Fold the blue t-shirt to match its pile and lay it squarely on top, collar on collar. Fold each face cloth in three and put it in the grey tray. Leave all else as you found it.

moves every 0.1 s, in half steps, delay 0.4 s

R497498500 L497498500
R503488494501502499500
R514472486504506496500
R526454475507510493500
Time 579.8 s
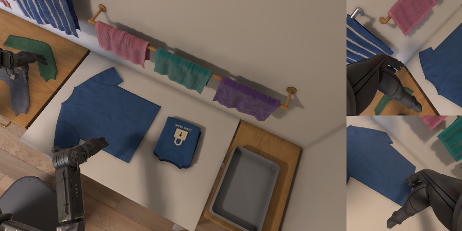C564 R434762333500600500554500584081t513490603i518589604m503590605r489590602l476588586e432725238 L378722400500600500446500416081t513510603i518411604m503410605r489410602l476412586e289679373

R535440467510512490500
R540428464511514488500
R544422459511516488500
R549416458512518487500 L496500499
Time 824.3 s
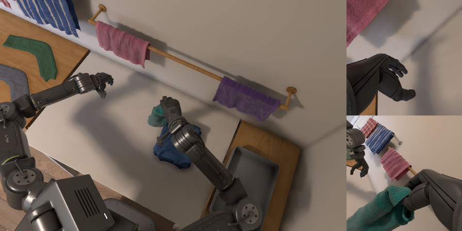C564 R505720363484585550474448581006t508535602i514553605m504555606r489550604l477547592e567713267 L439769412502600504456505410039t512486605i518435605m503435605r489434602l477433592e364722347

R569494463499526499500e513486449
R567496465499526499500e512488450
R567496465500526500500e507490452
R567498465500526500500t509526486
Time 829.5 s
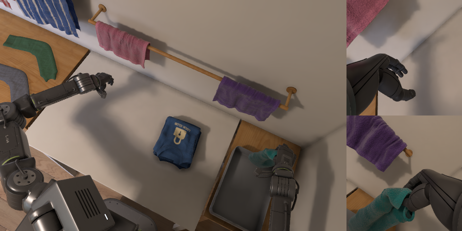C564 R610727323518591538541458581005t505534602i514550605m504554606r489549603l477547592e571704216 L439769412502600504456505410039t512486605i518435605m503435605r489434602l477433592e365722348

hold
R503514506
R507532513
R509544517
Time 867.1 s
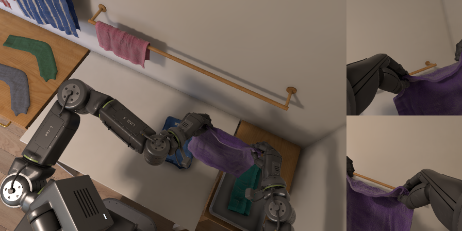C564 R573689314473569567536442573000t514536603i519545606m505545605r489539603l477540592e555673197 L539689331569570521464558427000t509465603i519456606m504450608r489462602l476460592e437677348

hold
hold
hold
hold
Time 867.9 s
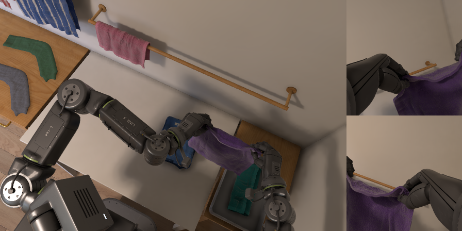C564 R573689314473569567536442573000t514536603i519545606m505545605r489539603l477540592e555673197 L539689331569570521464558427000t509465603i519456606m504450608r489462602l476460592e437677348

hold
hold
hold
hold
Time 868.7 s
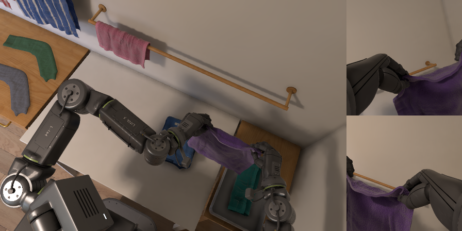C564 R573689314473569567536442573000t514536603i519545606m505545605r489539603l477540592e555673197 L539689331569570521464558427000t509465603i519456606m504450608r489462602l476460592e437677348

hold
hold
hold
hold
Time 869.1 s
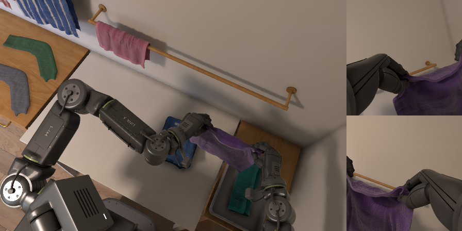C564 R573689314473569567536442573000t514536603i519545606m505545605r489539603l477540592e555673197 L539689331569570521464558427000t509465603i519456606m504450608r489462602l476460592e437677348

hold
hold
hold
hold
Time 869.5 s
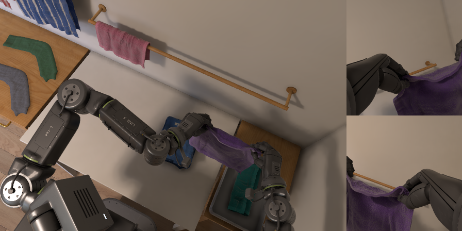C564 R573689314473569567536442573000t514536603i519545606m505545605r489539603l477540592e555673197 L539689331569570521464558427000t509465603i519456606m504450608r489462602l476460592e437677348

hold
hold
hold
hold
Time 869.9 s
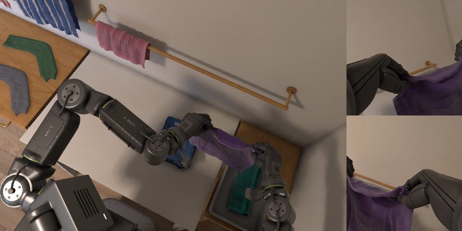C564 R573689314473569567536442573000t514536603i519545606m505545605r489539603l477540592e555673197 L539689331569570521464558427000t509465603i519456606m504450608r489462602l476460592e437677348

hold
hold
hold
hold
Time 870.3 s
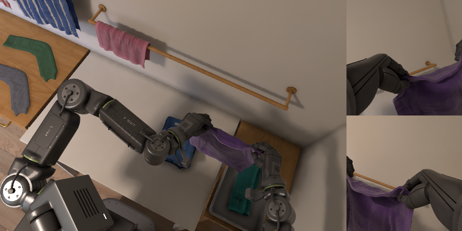C564 R573689314473569567536442573000t514536603i519545606m505545605r489539603l477540592e555673197 L539689331569570521464558427000t509465603i519456606m504450608r489462602l476460592e437677348

hold
hold
hold
hold
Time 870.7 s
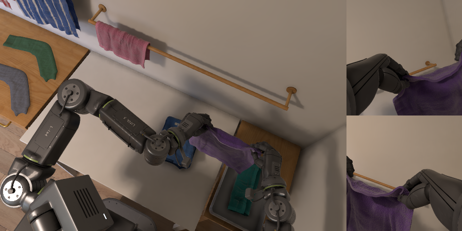C564 R573689314473569567536442573000t514536603i519545606m505545605r489539603l477540592e555673197 L539689331569570521464558427000t509465603i519456606m504450608r489462602l476460592e437677348

hold
hold
hold
hold
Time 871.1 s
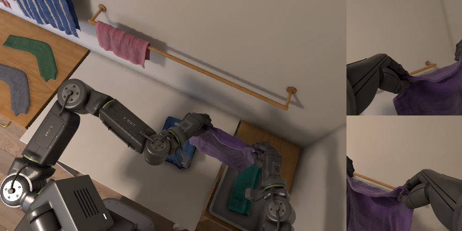C564 R573689314473569567536442573000t514536603i519545606m505545605r489539603l477540592e555673197 L539689331569570521464558427000t509465603i519456606m504450608r489462602l476460592e437677348

hold
hold
hold
hold
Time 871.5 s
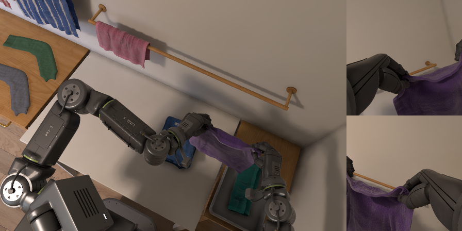C564 R573689314473569567536442573000t514536603i519545606m505545605r489539603l477540592e555673197 L539689331569570521464558427000t509465603i519456606m504450608r489462602l476460592e437677348

hold
hold
hold
hold
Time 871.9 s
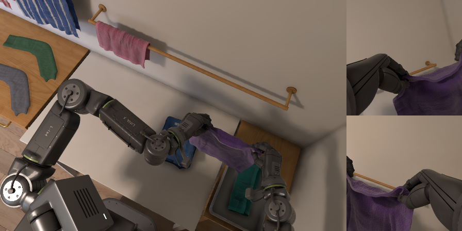C564 R573689314473569567536442573000t514536603i519545606m505545605r489539603l477540592e555673197 L539689331569570521464558427000t509465603i519456606m504450608r489462602l476460592e437677348

hold
Re496488504
Re490472507
Re485460510
Re483458512
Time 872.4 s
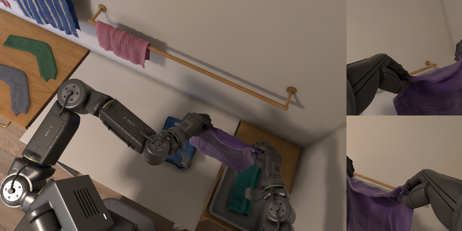C564 R573689314473569567536442573000t514536603i519545606m505545605r489539603l477540592e555673197 L539689331569570521464558427000t509465603i519456606m504450608r489462602l476460592e437677348

Re483458514
Re481454517
Re478450520
Re475446526
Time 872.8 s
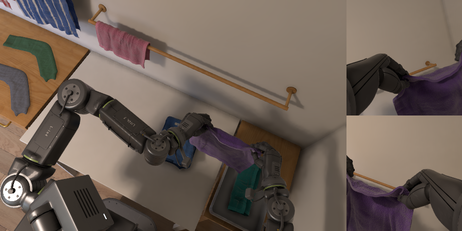C564 R573689314473569567536442573000t514536603i519545606m505545605r489539603l477540592e553669198 L539689331569570521464558427000t509465603i519456606m504450608r489462602l476460592e437677348

Re471440533
R497504500e482462524 L494504500
R494514503504500498500e504500507 L492514503496500502500e496498502
R492522503506500497500e524534490 L489522506494500503500e489494503
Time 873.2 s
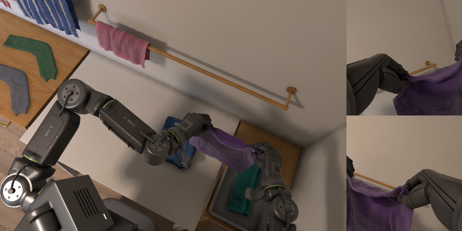C564 R573689314473569567536442573000t514536603i519545606m505545605r489539603l477540592e549661200 L539689331569570521464558427000t509465603i519456606m504450608r489462602l476460592e437677348

R487526505507500496500e531548482 L487524507494500503500e485490505
R483526506507500496500 L483524509494500503500e482488505
R478524509506500497500 L476524510494500503500e476480505
R473524510506500497500 L472522515494500503500e472474503
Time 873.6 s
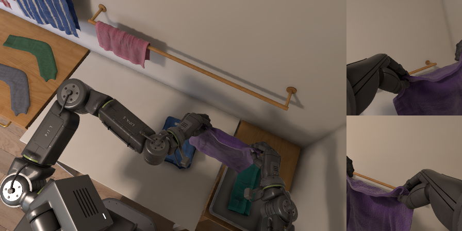C564 R573690315474569568536442573000t514536603i519545606m505545605r489539603l477540592e546655204 L538690332569570520464557426000t509465603i519456606m504450608r489462602l476460592e437678348

R472522512506500497500 L469522515494500503500e469470501
R469524512506500497500 L468522516494500503500e469478503
R469522512507500496500 L466522515493500504500e468494511
R465520513507500496500 L464518518493500504500e466502515
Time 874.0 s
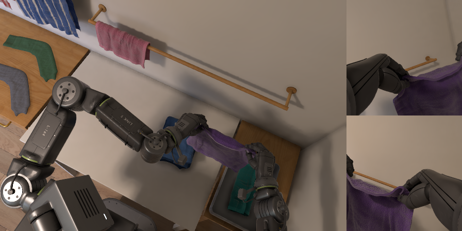C564 R571695316475566571535438570000t514536603i519545606m505545605r489539603l477540592e551663201 L535695334567572518463554424000t509465603i519456606m504450608r489462602l476460592e433675349

R462518516507500496500 L461520518493500504500e464508518
R459516516506500497500 L458516521494500503500e459508516
R456516516506500497500 L457514519494500503500e459510516
R456514516506500497500 L455512521494500503500e456512516
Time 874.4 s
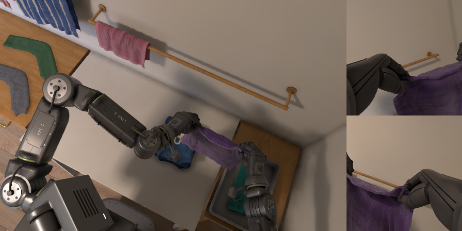C564 R567699318476564573534435568000t514536603i519545606m505545605r489539603l477540592e557675199 L531698336567573515462551423000t509465603i519456606m504450608r489462602l476460592e428672350

R457512519507500496500 L454510519494500503500e455508515
R454508519501500499500 L451510522494500503500e452508512
R448506522494500503500 L447508524494500503500e444506512
R441506524489500506500 L438508527494500503500e434508511
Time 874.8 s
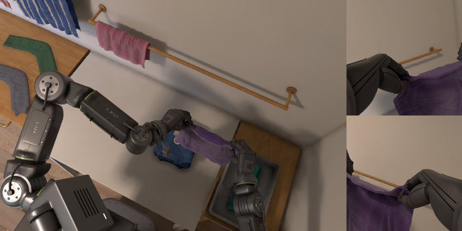C564 R560702322478562576532432565000t514536603i519545606m505545605r489539603l477540592e562691199 L524702340565575512461547421000t509465603i519456606m504450608r489462602l476460592e421673353

R431504528485500507500 L427506530494500503500e421510510
R420504531485500507500 L417504534494500503500e408512506
R410502536483500509500 L409504537493500504500e395520505
R402502539483500509500 L400504540493500504500
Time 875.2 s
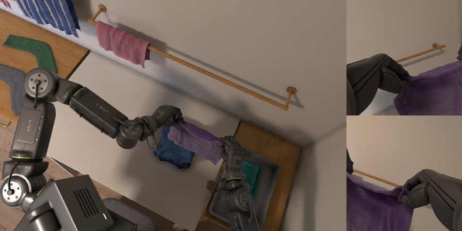C564 R552704326478562576532432565000t514536603i519545606m505545605r489539603l477540592e565698203 L516704344564576510460543419000t509465603i519456606m504450608r489462602l476460592e412675355

R398502540483500509500 L393502542493500504500
R392502540483500509500 L388502542494500503500
R388500542485500507500e510520648 L385502542494500503500
R385500542485500507500e499504654 L382502542494500503500
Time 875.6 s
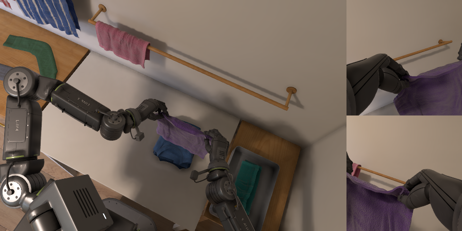C564 R538705332475567570535439571000t514536603i519545606m505545605r489539603l477540592e569702214 L502705350562578507459540418000t509465603i519456606m504450608r489462602l476460592e397677357

R383500541483500509500e486494656 L382500542494500503500
R386500538483500509500e473492652 L383500541494500503500
R389502538483500509500e462480644 L386502538494500503500
R393502533483500509500 L392502535494500503500
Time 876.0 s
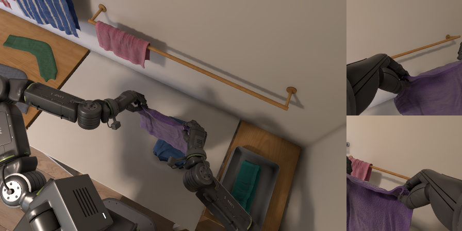C564 R520706339471572563538448577000t514536603i519545606m505545605r489539603l477540592e573706236 L483706357561579504459536416000t509465603i519456606m504450608r489462602l476460592e375682354

R399502530483500509500e451448609 L397502532494500503500
R406504526483498509500e451432589 L406502529494500503500
R416506522483500509500e452420570 L414504523494500503500
R427506516483500509500e454430556 L425506517494500506500
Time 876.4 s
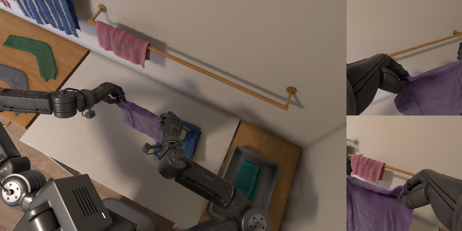C564 R500706346467576556540458581000t514536603i519545606m505545605r489539603l477540592e569705263 L463707364560580501458533415000t509465603i519456606m504450608r489462602l476460592e354689343

R439508511483500509500e458442543 L437506511494500506500
R449510504485500507500e464448532 L446510504494500506500
R455518495486500506500e467456526 L453516497494500506500
R457526487490500504500e466454520 L456526488494500506500
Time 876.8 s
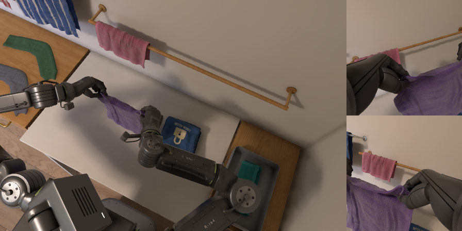C564 R483707351464580548542468585000t514536603i519545606m505545605r489539603l477540592e560694280 L447708369559581498458529414000t509465603i519456606m504450608r489462602l476460592e341695331

R456538480492500503500e465454519 L456538483494500506500
R457548475490500502500e462452519 L456548477494500506500
R458554471490500502500e459454519 L456554474493500507500t508471484
R461558471490500502500e455456521 L461558474493500507500
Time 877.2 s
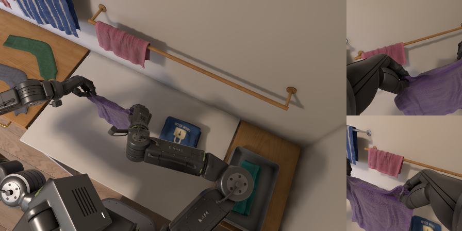C564 R475709352461582542543475587000t514536603i519545606m505545605r489539603l477540592e553685287 L438710370557582496457525413000t509465603i519456606m504450608r489462602l476460592e336700324

R465560472490500502500e452458521 L467560474493498507500
R474558475490502502500e458472521 L474558478493498507500
R483554481490502502500e468494522 L480552483493500507500
R488540486e483508517 L488538489494500506500
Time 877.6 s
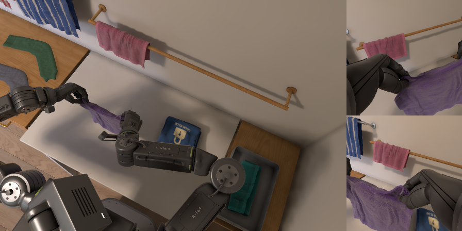C564 R466718348461584538543480588000t514536603i519545606m505545605r489539603l477540592e547676290 L430719366554584493456521412000t509465603i519456606m504450608r489462602l476460592e331704315

R494524492494500500500 L496520493
hold
hold
hold
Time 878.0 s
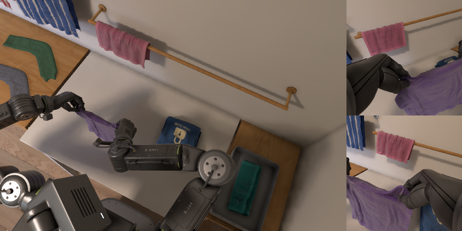C564 R462727345461585535544483588000t514536603i519545606m505545605r489539603l477540592e539671294 L425728363552585490456516411000t509465603i519456606m504450608r489462602l476460592e329707308

hold
hold
R501498496
hold
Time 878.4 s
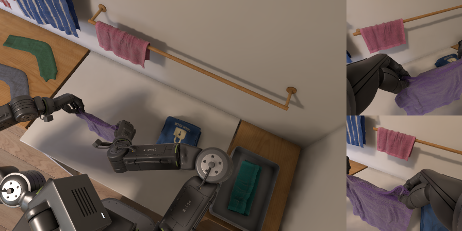C564 R461730345461586534544485589000t514536603i519545606m505545605r489539603l477540592e538672295 L425730362551585489456514411000t509465603i519456606m504450608r489462602l476460592e328708307

hold
hold
hold
hold
